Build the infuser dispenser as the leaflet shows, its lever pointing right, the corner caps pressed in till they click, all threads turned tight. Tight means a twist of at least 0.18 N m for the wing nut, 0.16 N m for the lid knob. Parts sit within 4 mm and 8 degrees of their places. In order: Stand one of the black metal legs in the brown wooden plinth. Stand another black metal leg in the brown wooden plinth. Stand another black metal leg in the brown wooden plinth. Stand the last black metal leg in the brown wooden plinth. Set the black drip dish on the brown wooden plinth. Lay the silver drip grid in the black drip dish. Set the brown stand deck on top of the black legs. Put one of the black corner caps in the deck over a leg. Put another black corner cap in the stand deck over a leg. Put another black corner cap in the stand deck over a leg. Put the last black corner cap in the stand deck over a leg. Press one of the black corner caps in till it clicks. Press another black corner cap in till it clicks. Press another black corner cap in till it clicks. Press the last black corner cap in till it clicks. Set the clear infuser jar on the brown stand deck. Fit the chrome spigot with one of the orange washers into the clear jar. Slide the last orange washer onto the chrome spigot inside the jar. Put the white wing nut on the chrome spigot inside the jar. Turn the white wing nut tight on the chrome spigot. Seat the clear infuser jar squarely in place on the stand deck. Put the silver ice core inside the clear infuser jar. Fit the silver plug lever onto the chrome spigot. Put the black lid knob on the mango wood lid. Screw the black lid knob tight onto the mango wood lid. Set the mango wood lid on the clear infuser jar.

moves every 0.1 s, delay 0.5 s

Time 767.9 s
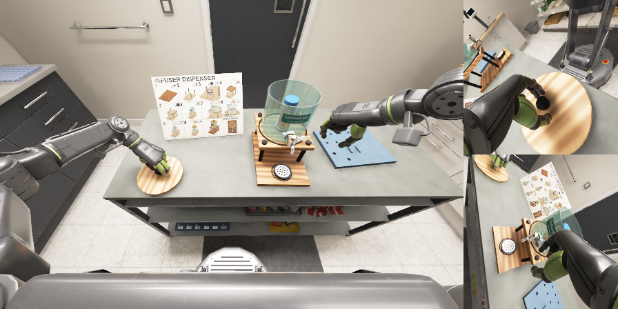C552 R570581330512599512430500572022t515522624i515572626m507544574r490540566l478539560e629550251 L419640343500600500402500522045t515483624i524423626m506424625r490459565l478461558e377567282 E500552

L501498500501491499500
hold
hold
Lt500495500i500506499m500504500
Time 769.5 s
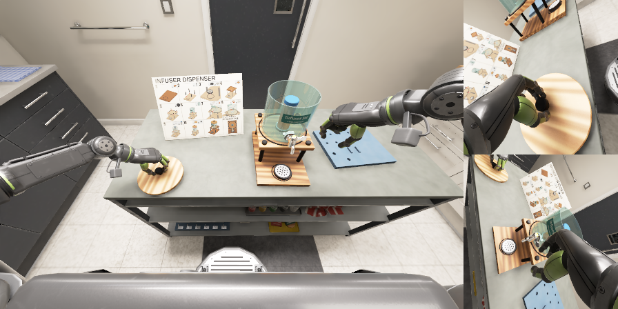C552 R571581330512599512430500572022t515522624i515572626m507544574r490540566l478539560e629550251 L419640343501600500413501451028t515477624i524434625m506434625r490459566l479461559e369563269 E500552

Lt501482496m500508497r500500497
Lt501482495i498509497m500509496r500500497l501499498
L500495499l501499498
L500491500r500500497l501499498
L500485503t501480494i499510497r500500497l500500498
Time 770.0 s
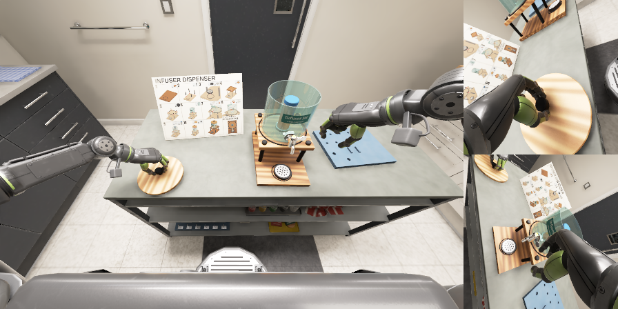C552 R571581330512599512430500572022t515522624i515572626m507544574r490540566l478539560e629550251 L419640343501600500413501451025t515475624i524435625m506435625r490459564l479461557e369563269 E500552

L500483506t502477493i499511497m499510496l500500498
L500481510t502475492i499512496m499512495r500499497l500500498
L500482512t502474491i498513496l500499498
L501487509
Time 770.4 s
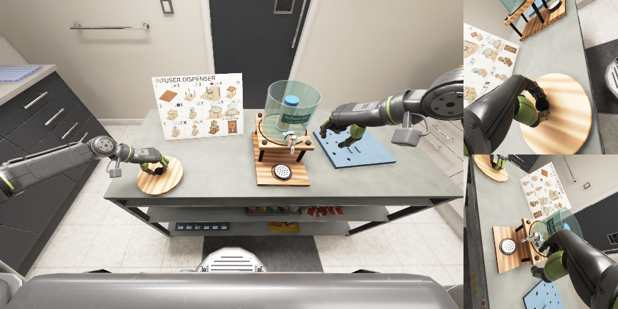C552 R571581330512599512430500572022t515522624i515572626m507544574r490540566l478539560e629550251 L419639343501600500413501451025t515475624i523435625m506435625r490459561l479460555e369563269 E500552

Lr499499499
hold
hold
R498495501500499500500 L508489501500499501500
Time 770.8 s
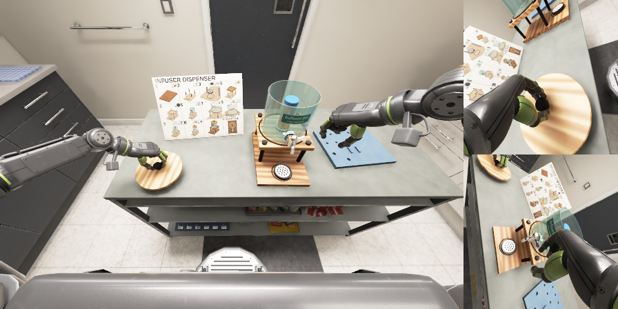C552 R571581330512599512430500572022t515522624i515572626m507544574r490540566l478539560e629550251 L419632347501600500413501451024t515474624i524435625m506435625r490459557l479459552e369561270 E500552

R495491504501497500500 L518478505500498501500e503491509
R492487507501496499500 L529468509500498500500e505489513
R490484509501495499500 L535462510500498500500e508488518
R489483510501495499500 L538458511500498500500
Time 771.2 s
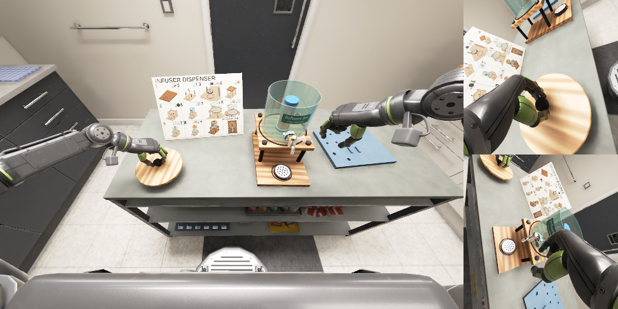C552 R571581330512599512430500572022t515522624i515572626m507544574r490540566l478539560e629550251 L419631348501600500413501451024t515474624i524435625m506435625r490458556l478459551e370561271 E500552

R489483510501495500500 L538458511500497500500
R489482509501495500500 L538458511500497500500
R488482509501494499500 L537458510500497500500
R488483509501494499500e496498514 L537457511501498500500e518482525
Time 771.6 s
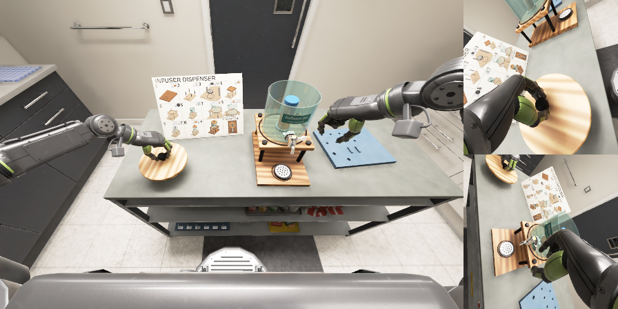C552 R567576333512598514426500568022t515522624i515572626m507544574r490540566l478539560e627550257 L430620351500600500414500448024t515474624i524435625m506435625r490458556l478459551e372557276 E500552

R487485510501494499500e490496521 L537458511501498500500e521481526
R487486511501494499500 L537458511500497500500e524479525
R485488513502493499500 L537458511500497500500
R485491513502493500500 L537459511500497500500
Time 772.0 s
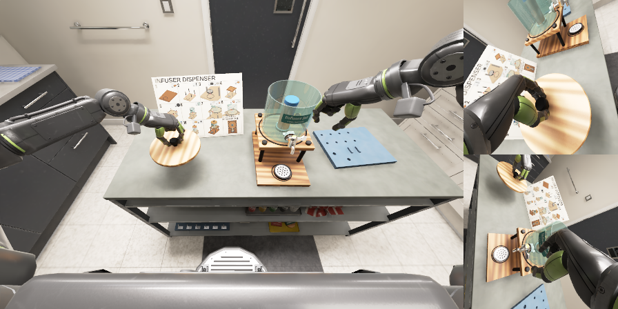C552 R562568338512598516420500561022t515522624i515572626m507544574r490540566l478539560e624548266 L448600356500600500417500444024t515474624i524435625m506435625r490458556l478459551e377552285 E500552

R484493513502493499500 L537457511501497500500
R484495513502493499500 L536458511501498500500
R483497514501493499500 L536458511501498500500
R483498514501492499500 L537458510500497500500e539474517
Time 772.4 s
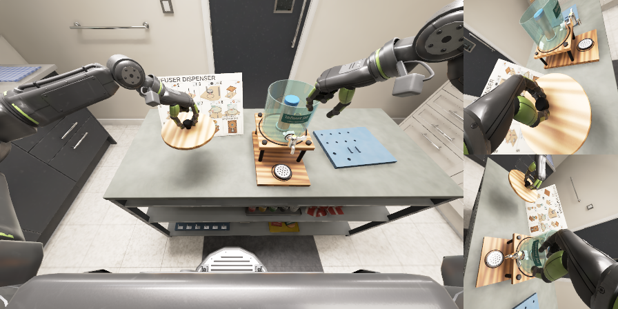C552 R557563343511598518416500554022t515522624i515572626m507544574r490540566l478539560e620546275 L462585361500600500419499442024t515474624i524435625m506435625r490458556l478459551e387542295 E500552

R483499513502492499500 L536459510500497500500
R487499511502494500500 L529466508501498500500
R490499508501496500500 L522474505
R494498503 L511484502501499500500
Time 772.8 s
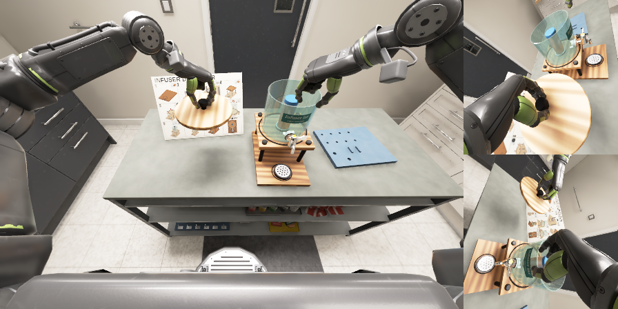C552 R550561350510597521411500545022t515522624i515572626m507544574r490540566l478539560e615546283 L478568366500600500421500439024t515474624i524435625m506435625r490458556l478459551e401534304 E500552

R496498499501499500500
hold
hold
hold
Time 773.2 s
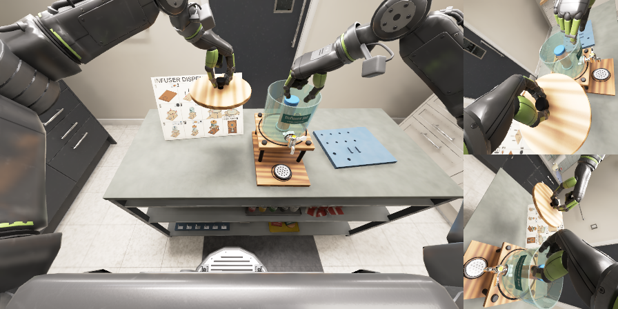C552 R544562355509597524407500536022t515522624i515572626m507544574r490540566l478539560e610546289 L491554369499600500423499437024t515474624i524435625m506435625r490458556l478459551e415526308 E500552

hold
R500499499
R501499499
hold
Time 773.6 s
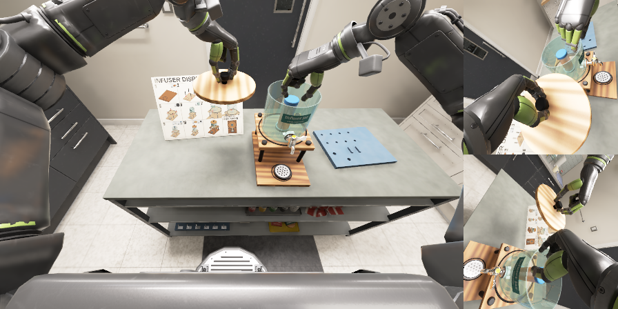C552 R544562356509597525406500535022t515522624i515572626m507544574r490540566l478539560e610546289 L492553370499600500423500436024t515474624i524435625m506435625r490458556l478459551e416525308 E500552

hold
hold
B500498500
B501490500
B503479500
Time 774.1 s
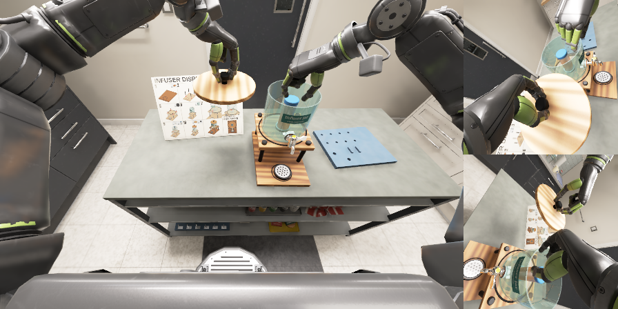C552 R544562356509597525406499535022t515522624i515572626m507544574r490540566l478539560e610546289 L492553370499600500423500436024t515474624i524435625m506435625r490458556l478459551e416525308 E500552

R503500499500500500500 B505469500
B506460500
B507452500
B508446501
B509443501
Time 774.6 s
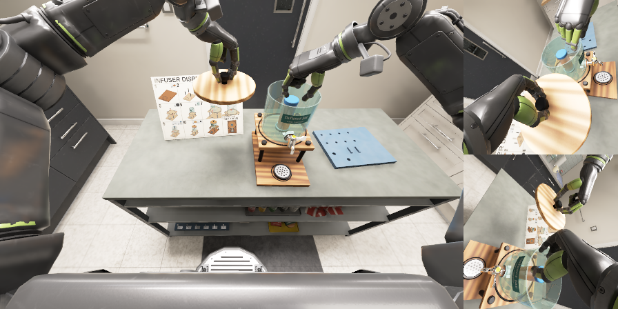C552 R544562356509596525406500535022t515522624i515572626m507544574r490540566l478539560e613546289 L492553370500600500423500436024t515474624i524435625m506435625r490458556l478459551e419525309 E500552

B509443501
Li498514495r500499499 B508446500
B507450500
B507455500
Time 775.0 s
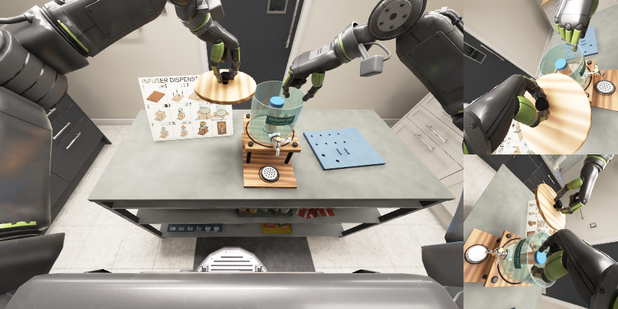C552 R545562356509597524406500535022t515522624i515572626m507544574r490540566l478539560e613546289 L493553370499600500423500436024t515474624i524435625m506435625r490458556l478459551e420525309 E500552

B506462500
R497498498 B504471500
B503482501
hold
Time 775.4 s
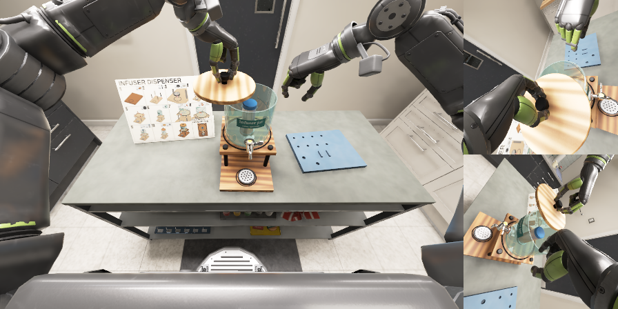C552 R544562356509597524406500535022t515522624i515572626m507544574r490540566l478539560e609546289 L492553370499600500423499436024t515474624i523435625m506435625r490457556l478459551e415525308 E500552

hold
hold
hold
hold
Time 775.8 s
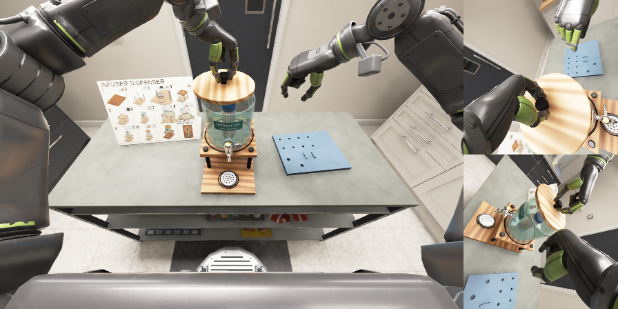C552 R543562355509597524406500535022t515522624i515572626m507544574r490540566l478539560e608546289 L491553370499600500423499436024t515474624i523435625m506435625r490457556l478459551e414525308 E500552

hold
hold
hold
hold
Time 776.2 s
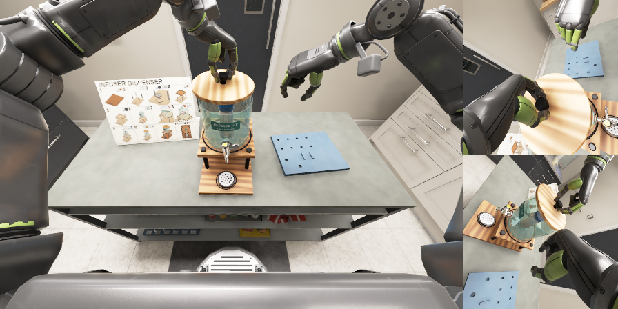C552 R543562355509596525406500535022t515522624i515572626m507544574r490540566l478539560e610546289 L491553370500600500423500436024t515474624i523435625m506435625r490457556l478459551e416525308 E500552

hold
hold
hold
hold
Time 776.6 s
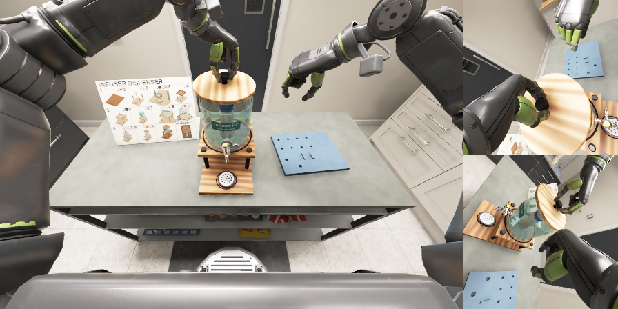C552 R544562356509597524406500535022t515522624i515572626m507544574r490540566l478539560e609546289 L492553370499600500423500436024t515474624i523435625m506435625r490457556l478459551e416525308 E500552

R500499499 L500501499
L500505499500500499500
L500510499499500498500
L500512500
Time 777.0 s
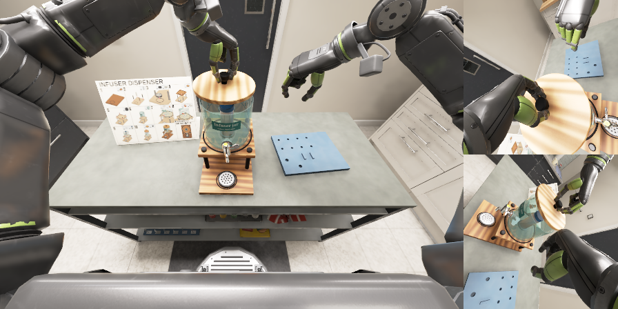C552 R544562356509597525406500535022t515522624i515572626m507544574r490540566l478539560e610546289 L492553370499600500423500436024t515474624i523435625m506435625r490457556l478459551e416525308 E500552

L500512500499500499500
L500510499500500499500
L500509498500500499500
L499507498
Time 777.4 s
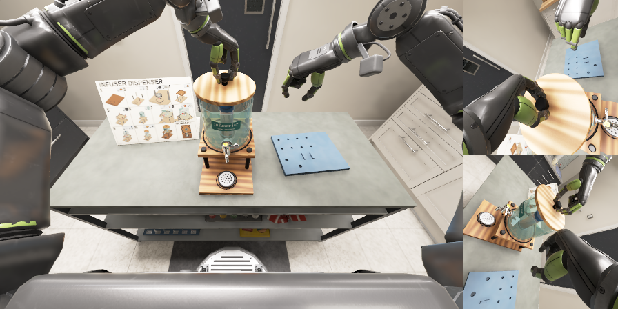C552 R544562356509597525406500535022t515522624i515572626m507544574r490540566l478539560e610546289 L492555370500600500423500436024t515474624i523435625m506435625r490457556l478459551e415527309 E500552

L499505498
L499503499
hold
hold
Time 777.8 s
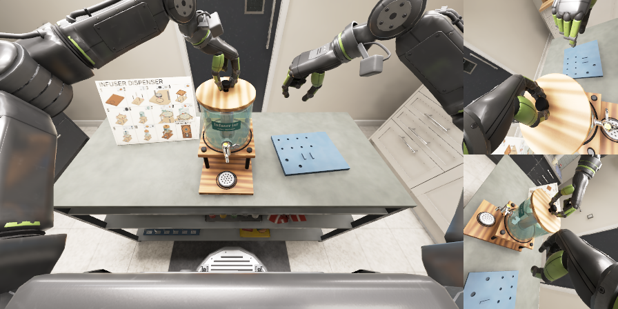C552 R544562356509597524406500535022t515522624i515572626m507544574r490540566l478539560e610546289 L493561370502600499423501436024t515474624i523435625m506435625r490457556l478459551e414530309 E500552

hold
L499501499t501481495i499510497m500509497
Lt500493499i500504499m500503499
Lt500501500i500499500m500499500
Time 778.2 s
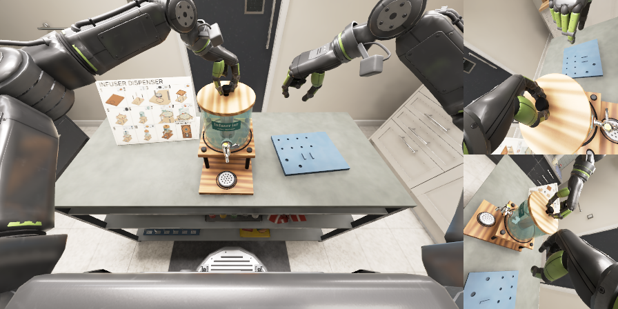C552 R544562356509597525406500535022t515522624i515572626m507544574r490540566l478539560e610546289 L493563370502600499423501436024t515474624i523436625m506435625r490457556l478459551e414531310 E500552

Lt500503500i500497500m500497500
Lt500504500i499495500m500495500
Lt500512500i500485500m500486500r500502504l500500503
Lt500510500i500488500m500489500r500501504l500501503
Lt500506500r500502507l501502506
Ll501502504
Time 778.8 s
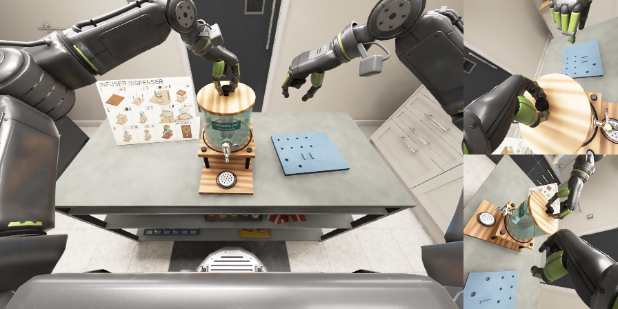C552 R544562356509597525406500535022t515522624i515572626m507544574r490540566l478539560e610546289 L493564371502600499423501436028t515477624i524434625m506433625r490457556l478459551e414531310 E500552

Lr500500503l500500503
L499497498r500500502l500500502
L499490498r500500502
L499481499
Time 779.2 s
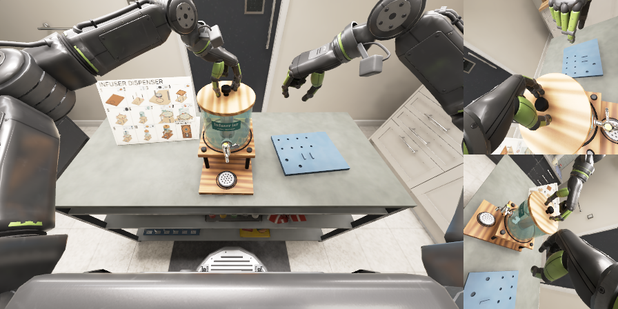C552 R544562356509597524406500535022t515522624i515572626m507544574r490540566l478539560e610546289 L493564371502600499423501436050t515487624i524421625m506421625r490459560l478460555e414531310 E500552

L499471499r500500502l501500501
L496466497r500500501e507482497
L483468492501500501500
L469475487503500502500
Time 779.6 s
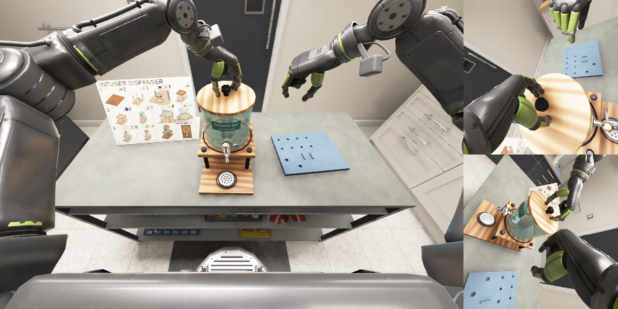C552 R544562356509597525406500535022t515522624i515572626m507544574r490540566l478539560e610546289 L493563370502600499423501436051t515486624i524421625m506421625r490459564l478461558e414531310 E500552

L458482483503500502500
L454487482503501502500
L453491482503501503500
L454494481503501503500e467502479
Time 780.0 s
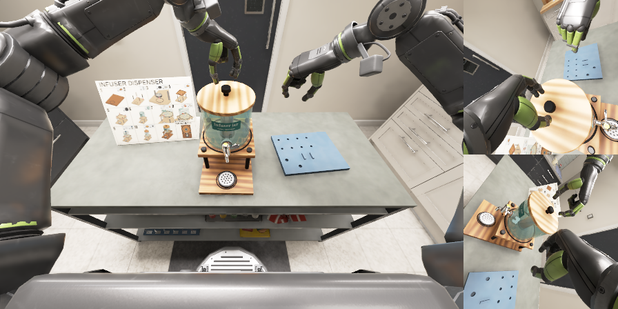C552 R544562356509597525406500535022t515522624i515572626m507544574r490540566l478539560e609546289 L490550369501600499423501436051t515486624i524421625m506421625r490460566l479461559e414524308 E500552

L455499481502501503500e467504476
L455504481502501503500e467508475
L456510481502501503500
L456513482503501503500
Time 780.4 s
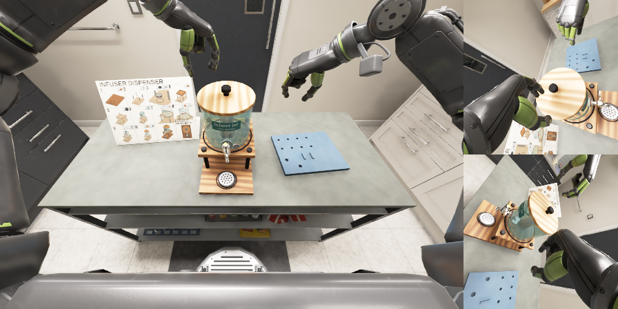C552 R544562356509597525406500535022t515522624i515572626m507544574r490540566l478539560e610546289 L472544363498600505422501437051t515486624i524421625m506421625r490460566l479461559e400524300 E500552

L457516482503501503500
L459516483502500503500
L466514485502500502500
L475510489
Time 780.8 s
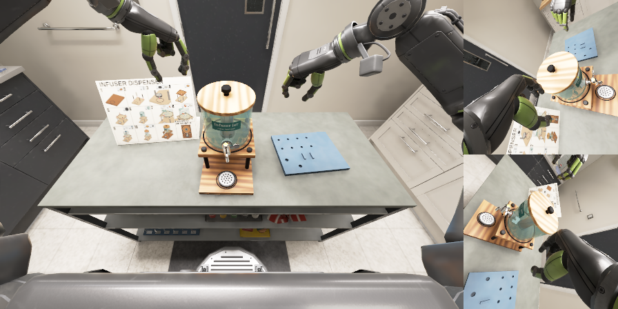C552 R544562356509597525406500535022t515522624i515572626m507544574r490540566l478539560e610546289 L452546356494599509422501438051t515486624i524421625m506421625r490460566l479461559e385528289 E500552

L487505494
L497501497500500501500
L501499499
hold
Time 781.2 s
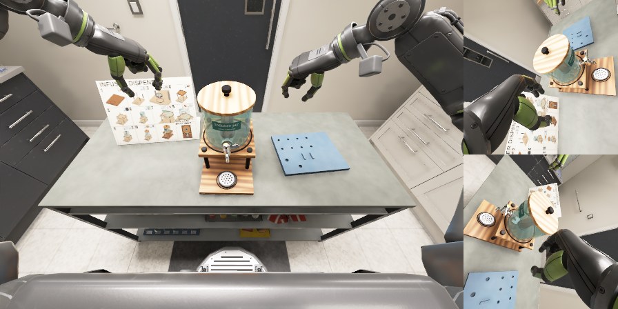C552 R544562356509597525406500535022t515522624i515572626m507544574r490540566l478539560e610546289 L434554349490599514421501438051t515486624i524421625m506421625r490460566l479461559e374535277 E500552

hold
hold
hold
hold
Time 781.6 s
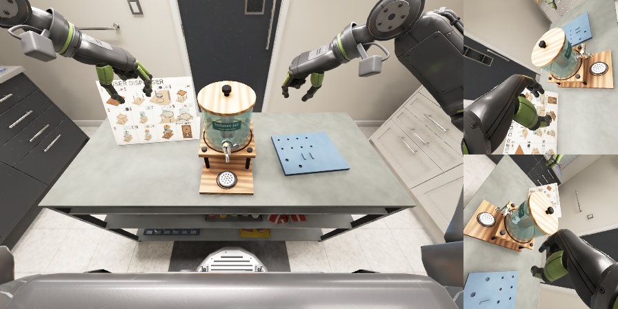C552 R544562356509597525406500535022t515522624i515572626m507544574r490540566l478539560e610546289 L432555348490598514421500438051t515486624i524421625m506421625r490460566l479461559e372536275 E500552

hold
hold
hold
hold
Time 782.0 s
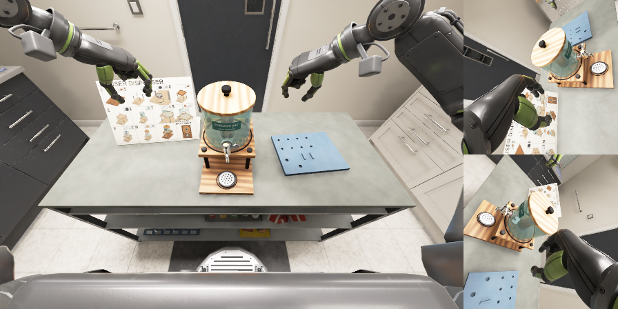C552 R544562356509597525406500535022t515522624i515572626m507544574r490540566l478539560e610546289 L432555348489598514421500438051t515486624i524421625m506421625r490460566l479461559e372536275 E500552

hold
hold
hold
hold
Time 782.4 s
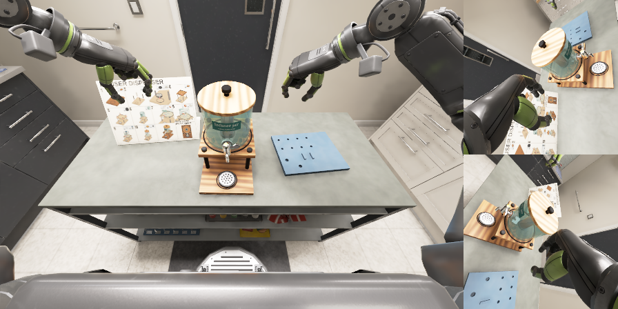C552 R544562356509597525406500535022t515522624i515572626m507544574r490540566l478539560e610546289 L432555348489598514421500438051t515486624i524421625m506421625r490460566l479461559e372536275 E500552

done
